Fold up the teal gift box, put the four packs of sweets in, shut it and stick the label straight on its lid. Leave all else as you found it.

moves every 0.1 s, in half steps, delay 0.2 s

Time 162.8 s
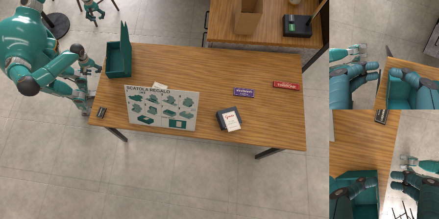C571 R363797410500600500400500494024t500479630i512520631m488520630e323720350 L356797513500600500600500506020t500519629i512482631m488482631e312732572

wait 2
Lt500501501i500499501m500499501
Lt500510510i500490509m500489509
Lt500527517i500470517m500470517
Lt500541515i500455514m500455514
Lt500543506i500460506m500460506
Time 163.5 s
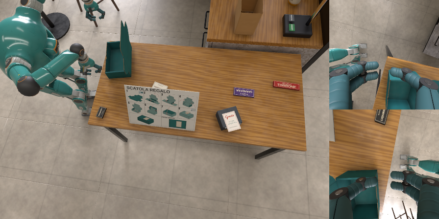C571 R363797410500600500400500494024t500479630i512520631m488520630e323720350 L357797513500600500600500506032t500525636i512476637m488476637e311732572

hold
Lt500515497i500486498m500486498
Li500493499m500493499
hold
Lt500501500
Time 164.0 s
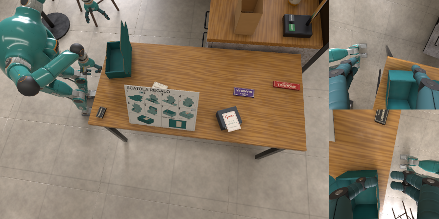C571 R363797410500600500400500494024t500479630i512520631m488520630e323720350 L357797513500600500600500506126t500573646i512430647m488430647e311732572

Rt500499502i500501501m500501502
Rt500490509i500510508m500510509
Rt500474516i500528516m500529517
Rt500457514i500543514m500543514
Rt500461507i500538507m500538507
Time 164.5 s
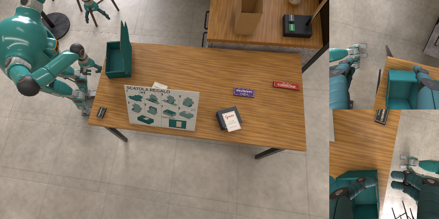C571 R363797410500600500400500494030t500476633i512523634m488523634e323720350 L357797513500600500600500506126t500575645i512426647m488426647e312732572

hold
Rt500487498i500513498m500513498
hold
Rt500496499
hold
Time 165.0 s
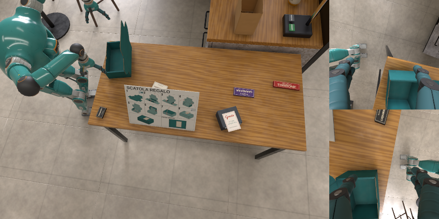C571 R363797410500600500400500494124t500429647i512570647m488570648e323720350 L357797513500600500600500506126t500575645i512426647m488426647e312732572

hold
B500498500
B500494500
R500500500 B500491499
B500488499
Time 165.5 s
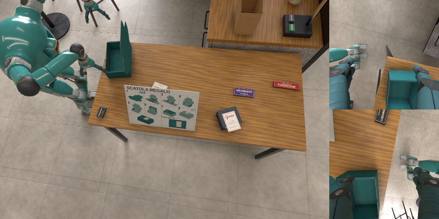C571 R363797410500600500400500494126t500425645i512574646m488574647e323720350 L357797513500600500600500506126t500575645i512426647m488426647e312732571

B500485499
B500482499
B500479499
B500476499
B500474499
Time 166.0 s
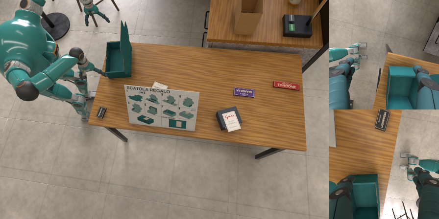C571 R363797402500600500400500494126t500425645i512574646m488574647e323720340 L357797504500600500600500506126t500575645i512426647m488426647e313732562

B499472498
B499469498
B500467498
B500465498
B500464498
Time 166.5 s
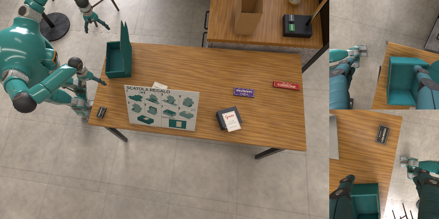C571 R364797387500600500400500495126t500425645i512574646m488574647e323720328 L358797490500600500600500506126t500575645i512426647m488426647e314732549

B500463498
B500462498
B499462498
B499461498
B500461497
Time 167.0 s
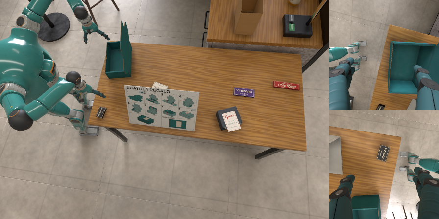C571 R365797364500600500400500495126t500425645i512574646m488574647e324720303 L360797467500600500600500505126t500575645i512426647m488426647e316732524

B500461497
L502500501 B500461498
B500462498
B500463498
B499464498
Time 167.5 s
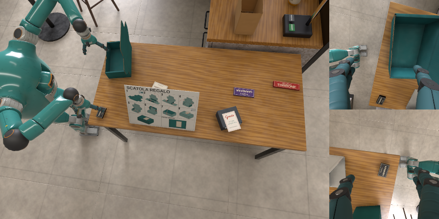C571 R365797344500600500400500496126t500425645i512574646m488574647e324720285 L361797447500600500600500504126t500575645i512426647m488426647e318732507

B499466498
B500467498
B500469498
B500472499
R500500500 B500474499
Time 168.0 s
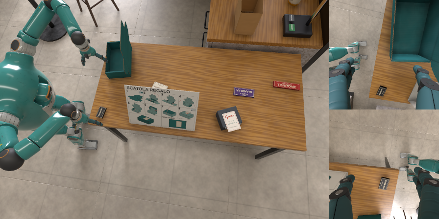C571 R365797324500600500400500497126t500425645i512574646m488574647e323720265 L362797427500600500600500503126t500575645i512426647m488426647e319732487

L499500502 B500476498
B500479498
B500482499
B500485500
B500488499
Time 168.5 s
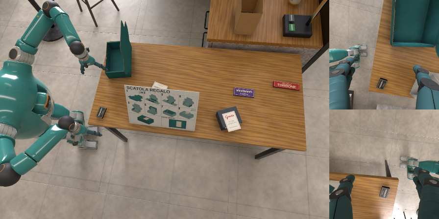C571 R365797309500600500400500498126t500425645i512574646m488574647e323720251 L363797412500600500600500503126t500575645i512426647m488426647e320732473

B500491499
B500494500
hold
B500498500
B502495499
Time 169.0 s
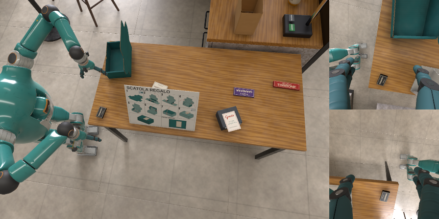C571 R366797303500600500400500498126t500425645i512574646m488574647e323720245 L363797406500600500600500502126t500575645i512426647m488426647e321732466

B504490499
B505485498
B507481498
B508477498
B510474497
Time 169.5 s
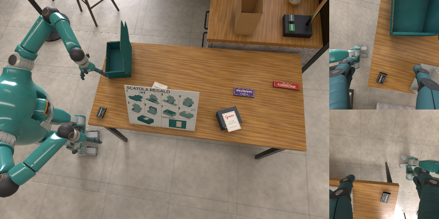C571 R367797299500600500400500498126t500425645i512574646m488574647e324720241 L365797402500600500600500502126t500575645i512426647m488426647e322732462

B511471497
B512469497
B512466496
B513464496
B514463496
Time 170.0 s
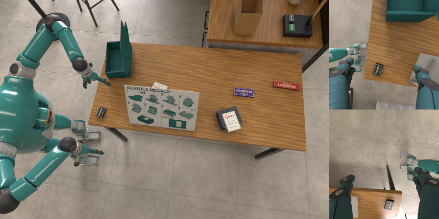C571 R373797281500600500400500499126t500425645i512574646m488574647e330720222 L372797384500600500600500501126t500575645i512426647m488426647e331732443

B514463496
B514463496
B514463496
B514463496
B513464496
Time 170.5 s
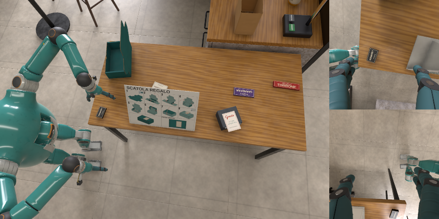C571 R379797261500600500400500501126t500425645i512574646m488574647e335720205 L380797364500600500600500499126t500575645i512426647m488426647e339732426

B512467496
B511470496
B511472497
B510475498
B508479498
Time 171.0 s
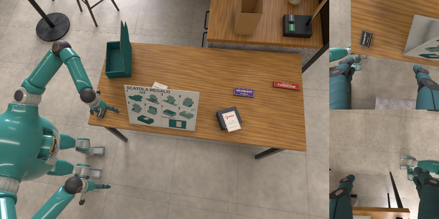C571 R385797241500600500400500502126t500425645i512574646m488574647e340720185 L387797343500600500600500498126t500575645i512426647m488426647e347732406

B506483498
B505487498
B503491499
B502495500
B503497500
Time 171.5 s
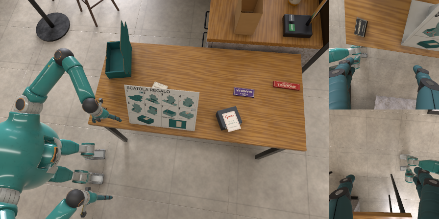C571 R389797229500600500400500503126t500425645i512574646m488574647e343720173 L392797332500600500600500497126t500575645i512426647m488426647e352732395

B510496500
B521491500
B532485500
B541480499
B548477499
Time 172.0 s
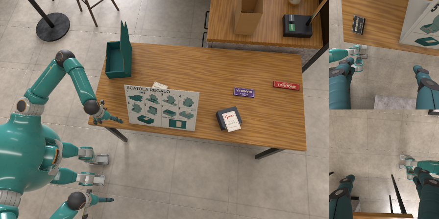C571 R392796227501600500400501503126t500425645i512574646m488574647e348720170 L395796329500600500600500497126t500575645i512426647m488426647e357732391

B554475499
B557474500
B559473500
B559473500
B557474499
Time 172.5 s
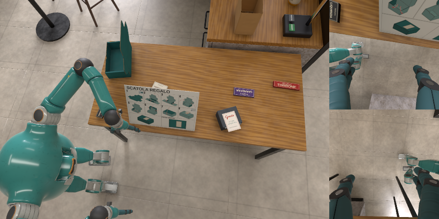C571 R419797213500600500400500503126t500425645i512574646m488574647e374720157 L423797315500600500600500497126t500575645i512426647m488426647e383732378

B552476499
B546479499
B538482500
B530486500
B520491500
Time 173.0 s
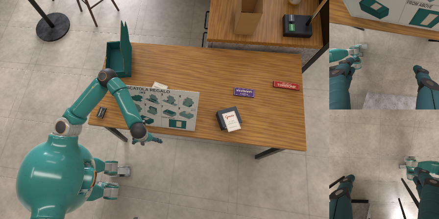C571 R449797197500600500400500504126t500425645i512574646m488574647e403720142 L453797300500600500600500497126t500575645i512426647m488426647e413732363

B510496500
B505499501
B508499503
B516498506
B525496509
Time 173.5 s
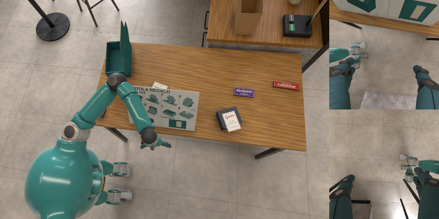C571 R459797193500600500400500503126t500425645i512574646m488574647e413720137 L462797296500600500600500497126t500575645i512426647m488426647e423732359

B533495512
B540494515
B546494518
B552494520
B558493522
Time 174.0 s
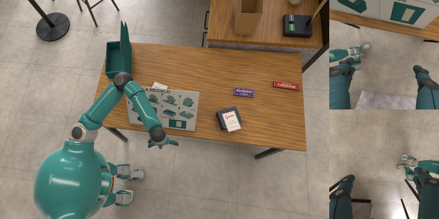C571 R474797195500600500400500500126t500425645i512574646m488574647e431720137 L474797298500600500600500501126t500575645i512426647m488426647e433732359

B562492523
B565492524
B567492525
B569492527
B570491527
